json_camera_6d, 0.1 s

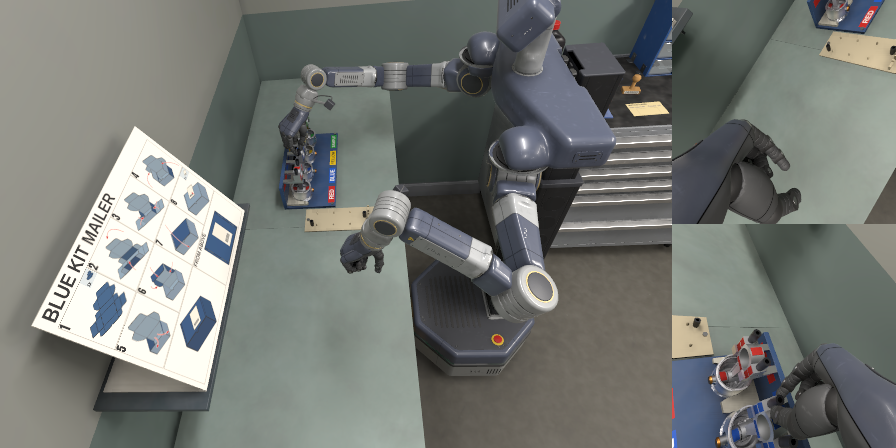R -127 -250 1418, 7 64 77, -73 56 -40, 1, tips 14 36 125, 16 59 126, 7 45 74, -9 41 65, -21 40 59. L 79 100 994, 32 69 65, 84 11 -53, 12, tips 15 -27 124, 15 -65 125, 7 -43 74, -10 -40 66, -22 -39 60. Base. Camera 1074, -9 -63 -77
{"right": {"position": [-0.127, -0.250, 1.418], "rotation": [0.679, 0.531, -0.507, -0.730, 0.557, -0.396], "gripper": 0.001, "thumb": [0.014, 0.036, 0.125], "index": [0.016, 0.059, 0.126], "middle": [0.007, 0.045, 0.074], "ring": [-0.009, 0.041, 0.065], "little": [-0.021, 0.040, 0.059]}, "left": {"position": [0.079, 0.100, 0.994], "rotation": [0.438, -0.719, 0.540, 0.838, 0.110, -0.534], "gripper": 0.012, "thumb": [0.015, -0.027, 0.124], "index": [0.015, -0.065, 0.125], "middle": [0.007, -0.043, 0.074], "ring": [-0.010, -0.040, 0.066], "little": [-0.022, -0.039, 0.060]}, "base": [0.000, 0.000, 0.000]}

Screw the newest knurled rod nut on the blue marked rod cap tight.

{"right": {"position": [-0.127, -0.249, 1.417], "rotation": [0.679, 0.530, -0.507, -0.730, 0.557, -0.396], "gripper": 0.007, "thumb": [0.016, 0.032, 0.125], "index": [0.015, 0.064, 0.126], "middle": [0.007, 0.045, 0.074], "ring": [-0.009, 0.041, 0.065], "little": [-0.021, 0.040, 0.058]}, "left": {"position": [0.079, 0.100, 0.994], "rotation": [0.438, -0.719, 0.540, 0.838, 0.110, -0.534], "gripper": 0.012, "thumb": [0.015, -0.027, 0.124], "index": [0.015, -0.066, 0.125], "middle": [0.006, -0.043, 0.074], "ring": [-0.010, -0.040, 0.066], "little": [-0.021, -0.039, 0.060]}, "base": [0.000, 0.000, 0.000]}
